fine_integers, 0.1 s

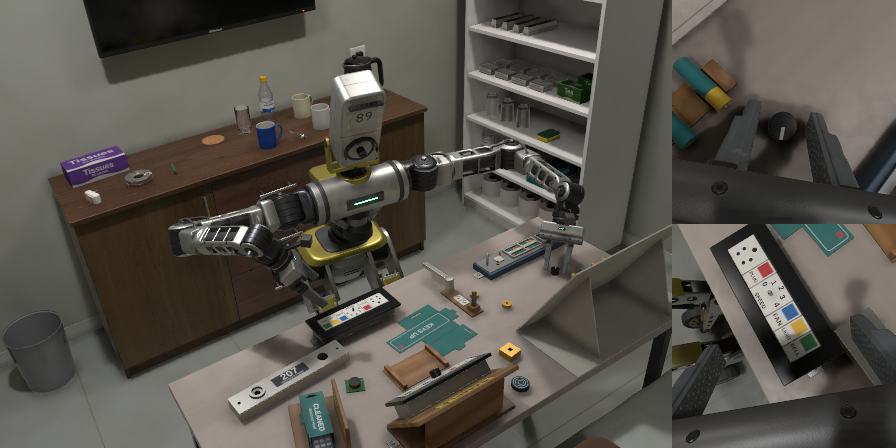R 372 -260 147, 12 58 -81, 98 -19 1, 106. L 453 406 21, 38 -45 -81, -76 -64 0, 39. Base. Camera 1563 -636 1084, -80 30 -52, 39 91 -9
37232,-25985,14738,-20523,-16991,-6766,10595,45334,40623,2080,25052,-11658,8136,3866,0,0,0

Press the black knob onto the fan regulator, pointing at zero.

37230,-25976,14735,-20521,-16994,-6766,10595,45325,40627,1978,25052,-11663,8139,3866,-10,2,-1
